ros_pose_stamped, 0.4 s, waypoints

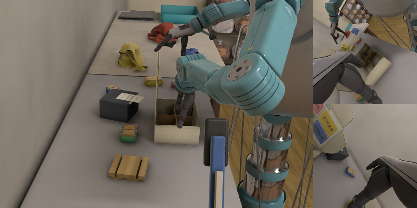R 449 -210 194, 36 -4 -93, 79 55 27, 72, tips 15 -12 123, 16 105 124, 6 44 74. L 271 201 133, 17 1 -99, -27 96 -4, 96, tips 15 12 123, 21 -105 125, 4 -106 125. Base. Camera -5 1226 641, 30 -86 -41, -94 -35 5
right_pose: {position: {x: 0.4488, y: -0.2097, z: 0.1941}, orientation: {x: 0.468, y: 0.865, z: 0.066, w: 0.170}}
right_gripper: {position: 0.0718}
right_thumb: {thumb_x: 0.0152, thumb_y: -0.0123, thumb_z: 0.1230}
right_index: {index_x: 0.0155, index_y: 0.1053, index_z: 0.1238}
right_middle: {middle_x: 0.0061, middle_y: 0.0437, middle_z: 0.0742}
left_pose: {position: {x: 0.2712, y: 0.2008, z: 0.1326}, orientation: {x: -0.139, y: 0.987, z: -0.007, w: 0.084}}
left_gripper: {position: 0.0960}
left_thumb: {thumb_x: 0.0151, thumb_y: 0.0121, thumb_z: 0.1227}
left_index: {index_x: 0.0213, index_y: -0.1049, index_z: 0.1245}
left_middle: {middle_x: 0.0036, middle_y: -0.1058, middle_z: 0.1253}
base: {forward: 0.0000, left: 0.0000, turn_left: 0.000}

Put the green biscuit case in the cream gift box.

right_pose: {position: {x: 0.4489, y: -0.2099, z: 0.1941}, orientation: {x: 0.468, y: 0.865, z: 0.066, w: 0.170}}
right_gripper: {position: 0.0715}
right_thumb: {thumb_x: 0.0150, thumb_y: -0.0120, thumb_z: 0.1231}
right_index: {index_x: 0.0156, index_y: 0.1056, index_z: 0.1242}
right_middle: {middle_x: 0.0064, middle_y: 0.0431, middle_z: 0.0748}
left_pose: {position: {x: 0.2932, y: 0.2856, z: 0.1341}, orientation: {x: -0.116, y: 0.988, z: 0.004, w: 0.098}}
left_thumb: {thumb_x: 0.0150, thumb_y: 0.0122, thumb_z: 0.1237}
left_index: {index_x: 0.0212, index_y: -0.1055, index_z: 0.1246}
left_middle: {middle_x: 0.0036, middle_y: -0.1060, middle_z: 0.1252}
